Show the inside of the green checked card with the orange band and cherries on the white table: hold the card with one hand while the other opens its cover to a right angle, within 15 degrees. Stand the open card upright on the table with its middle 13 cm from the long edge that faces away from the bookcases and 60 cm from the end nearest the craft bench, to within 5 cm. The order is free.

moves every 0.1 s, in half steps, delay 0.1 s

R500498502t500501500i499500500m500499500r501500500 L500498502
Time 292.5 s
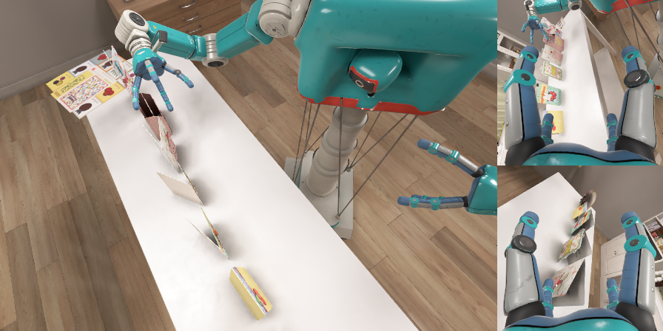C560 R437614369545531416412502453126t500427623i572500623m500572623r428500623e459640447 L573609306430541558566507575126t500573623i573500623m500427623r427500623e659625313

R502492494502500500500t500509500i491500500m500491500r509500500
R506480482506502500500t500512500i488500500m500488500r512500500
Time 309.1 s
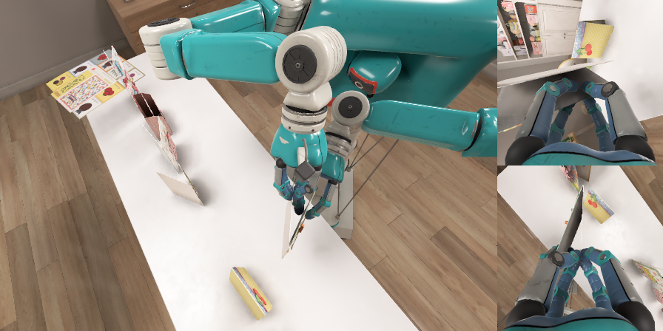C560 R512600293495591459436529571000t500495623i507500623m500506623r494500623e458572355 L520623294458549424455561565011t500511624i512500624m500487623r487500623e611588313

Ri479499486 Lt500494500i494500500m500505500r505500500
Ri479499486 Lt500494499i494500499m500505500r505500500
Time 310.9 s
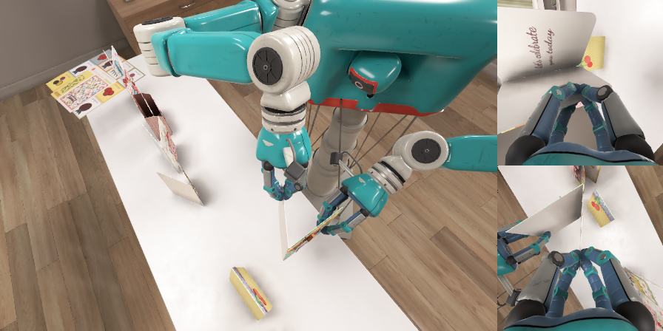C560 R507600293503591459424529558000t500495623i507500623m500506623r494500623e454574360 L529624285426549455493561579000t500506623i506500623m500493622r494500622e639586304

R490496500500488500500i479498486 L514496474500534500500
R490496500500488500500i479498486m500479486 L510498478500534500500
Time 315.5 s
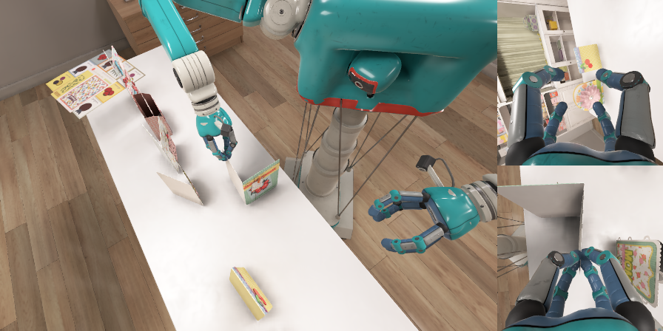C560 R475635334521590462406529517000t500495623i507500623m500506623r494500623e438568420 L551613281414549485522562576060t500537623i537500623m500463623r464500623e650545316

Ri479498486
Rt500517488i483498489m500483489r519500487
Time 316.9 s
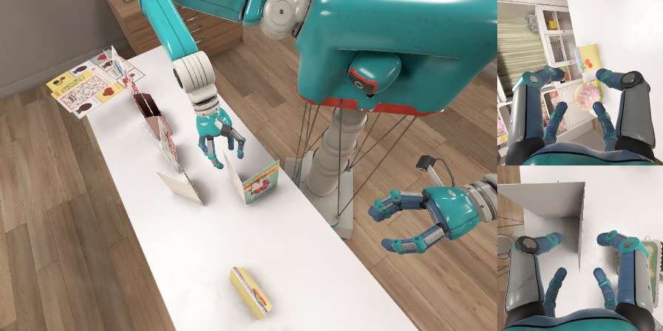C560 R475635334520590462406528517067t500459623i539500623m500539623r461500623e438568420 L551613281414549485522562576060t500537623i537500623m500463623r464500623e650545316

hold
R500494502
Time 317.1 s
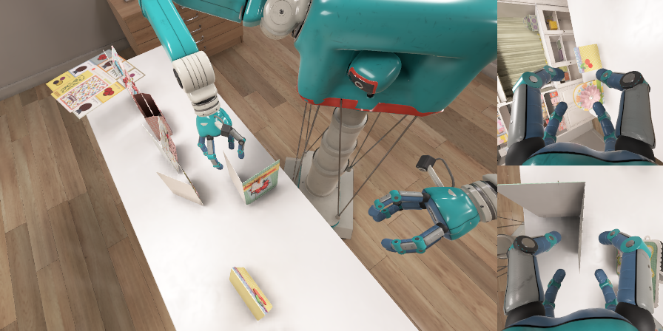C560 R475635334520590462406528517070t500458623i541500623m500541623r459500623e438568420 L551613281414549485522562576060t500537623i537500623m500463623r464500623e650545316

R500478504
R498458506
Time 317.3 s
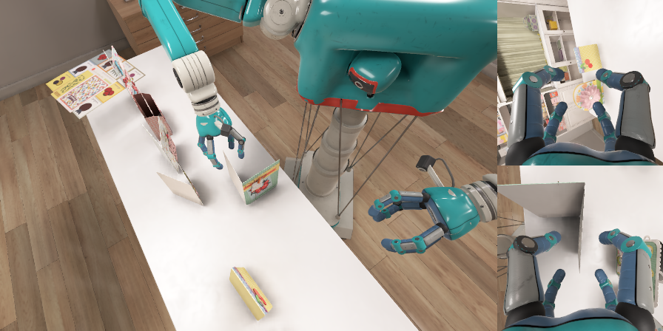C560 R475634334520590462406528517070t500458623i541500623m500541623r459500623e438568420 L551613281414549485522562576060t500537623i537500623m500463623r464500623e650545316

R494434510
R492416514
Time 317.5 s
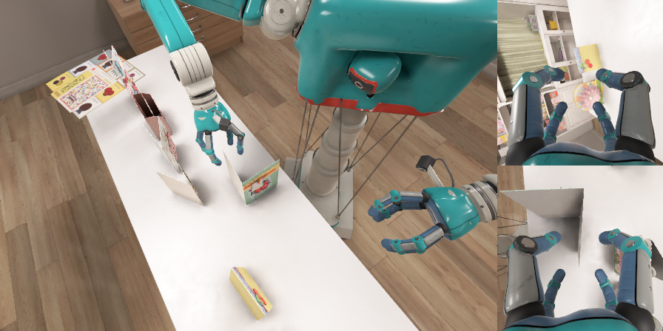C560 R475629335521590462406528517070t500458623i541500623m500541623r458500623e439566421 L551613281414549485522562576060t500537623i537500623m500463623r464500623e650545316

R494422514
R496440512
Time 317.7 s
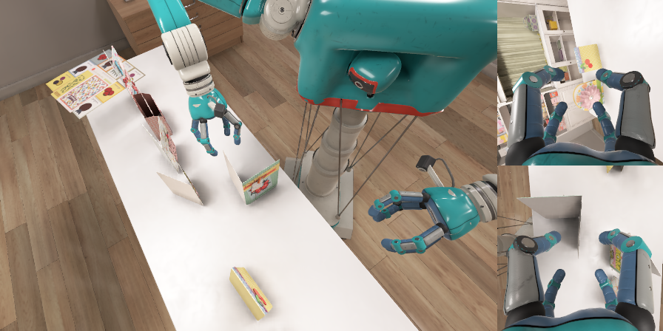C560 R474620336520590462406529517070t500458623i541500623m500541623r458500623e441562425 L551613281414549485522562576060t500537623i537500623m500463623r464500623e650545316

R498466506
hold
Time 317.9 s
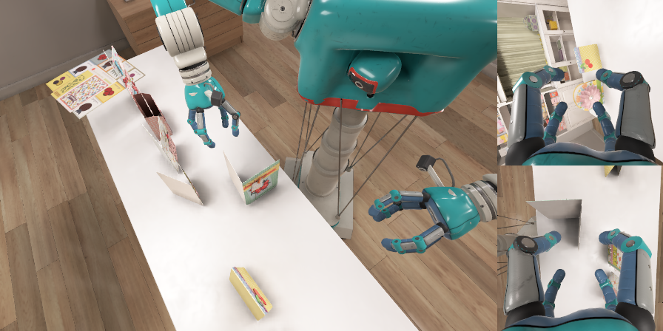C560 R474614337521590462406529516070t500458623i541500623m500541623r458500623e442560427 L551613281414549485522562576060t500537623i537500623m500463623r464500623e650545316

hold
hold
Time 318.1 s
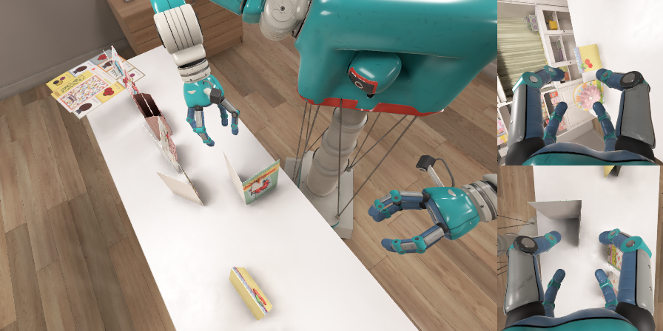C560 R474614337521590462406529516070t500458623i541500623m500541623r458500623e442559427 L551613281414549485522562576060t500537623i537500623m500463623r464500623e650545316

hold
hold
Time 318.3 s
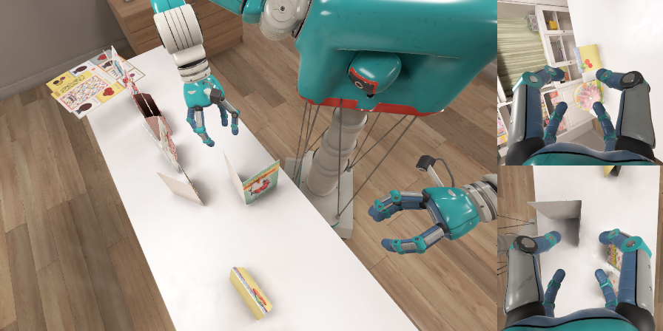C560 R474614337521590462406529516070t500458623i541500623m500541623r458500623e442560427 L551613281414549485522562576060t500537623i537500623m500463623r464500623e650545316

hold
hold
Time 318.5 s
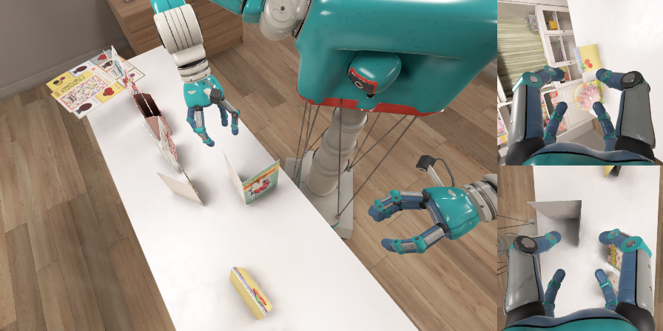C560 R474614337521590462406529516070t500458623i541500623m500541623r458500623e442560427 L551613281414549485522562576060t500537623i537500623m500463623r464500623e650545316

hold
hold
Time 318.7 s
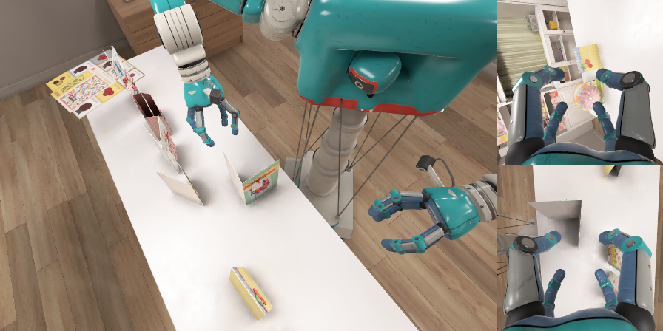C560 R474614337521590462406529516070t500458623i541500623m500541623r458500623e442560427 L551613281414549485522562576060t500537623i537500623m500463623r464500623e650545316

done
